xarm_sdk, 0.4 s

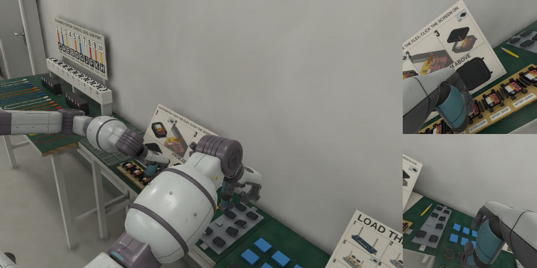R 787 -514 279, 0 1 -100, 100 0 0, 22, tips 24 29 133, 25 87 135, 8 55 93. L 765 -53 54, 1 -1 -100, -98 -21 0, 0, tips 30 -54 100, 26 -60 154, 8 -54 93. Base. Camera 302 -979 868, 51 71 -49, 83 -55 8
right.set_servo_cartesian([787.0, -513.7, 279.0, -179.8, -0.6, 90.1])
right.set_gripper_position(155)
right.move_thumb(24.0, 28.8, 133.4)
right.move_index(25.2, 87.3, 135.0)
right.move_middle(8.3, 54.5, 92.9)
left.set_servo_cartesian([764.6, -52.7, 53.7, -179.8, -0.3, -78.1])
left.set_gripper_position(0)
left.move_thumb(29.7, -54.3, 99.9)
left.move_index(25.8, -59.6, 153.6)
left.move_middle(8.2, -54.0, 93.4)
base.move(0.0, 0.0, 0.0)

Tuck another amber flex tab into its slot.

right.set_servo_cartesian([787.2, -514.5, 278.1, -179.7, -0.6, 90.1])
right.set_gripper_position(157)
right.move_thumb(24.0, 29.2, 133.1)
right.move_index(25.2, 87.3, 134.9)
right.move_middle(8.3, 53.8, 92.9)
left.set_servo_cartesian([762.2, -41.1, 38.0, -179.9, -0.2, -78.2])
left.move_thumb(29.9, -54.6, 100.1)
left.move_index(26.4, -59.3, 153.6)
left.move_middle(8.1, -53.8, 93.0)
